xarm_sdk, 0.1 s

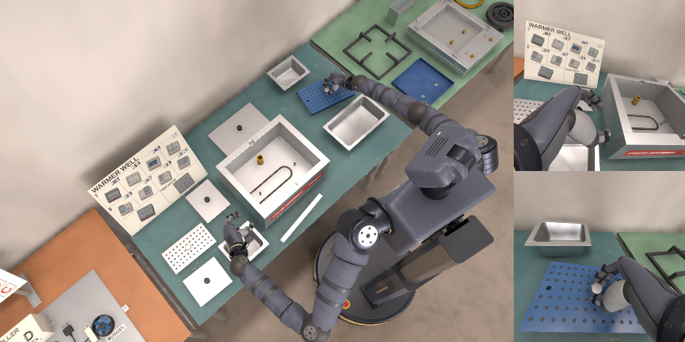R 750 -192 47, 15 41 -90, 94 -35 0, 15, tips 15 31 124, 25 61 125, 7 62 125, -10 40 59, -21 40 53. L 360 472 212, 33 -69 -64, -91 -43 0, 44, tips 15 -17 124, 23 -76 125, 6 -77 125, -10 -41 66, -21 -39 60. Base. Camera -76 589 1737, 35 -16 -92, -51 -86 -5
right.set_servo_cartesian([750.2, -192.4, 46.9, -179.7, -25.7, 69.6])
right.set_gripper_position(137)
right.move_thumb(14.9, 30.9, 124.0)
right.move_index(24.8, 61.0, 125.2)
right.move_middle(6.7, 61.7, 124.9)
right.move_ring(-9.7, 40.1, 59.0)
right.move_little(-21.2, 39.6, 53.1)
left.set_servo_cartesian([360.3, 471.8, 211.6, -179.8, -49.9, -65.0])
left.set_gripper_position(388)
left.move_thumb(15.3, -17.3, 124.0)
left.move_index(23.2, -75.7, 124.9)
left.move_middle(6.4, -76.5, 124.9)
left.move_ring(-9.9, -40.6, 66.1)
left.move_little(-21.0, -39.0, 59.5)
base.move(0.0, 0.0, 0.0)

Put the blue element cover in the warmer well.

right.set_servo_cartesian([744.8, -181.6, 83.2, -180.2, -26.0, 70.6])
right.set_gripper_position(4)
right.move_thumb(18.2, 56.7, 113.4)
right.move_index(21.9, 47.2, 120.2)
right.move_middle(5.9, 49.4, 119.5)
right.move_ring(-9.7, 40.6, 57.5)
right.move_little(-20.7, 39.7, 52.7)
left.set_servo_cartesian([359.7, 471.6, 211.9, -179.7, -49.9, -65.1])
left.move_thumb(15.4, -17.3, 124.0)
left.move_index(23.1, -75.0, 124.8)
left.move_middle(6.5, -77.2, 124.7)
left.move_ring(-9.9, -40.6, 66.3)
left.move_little(-21.6, -39.0, 59.6)
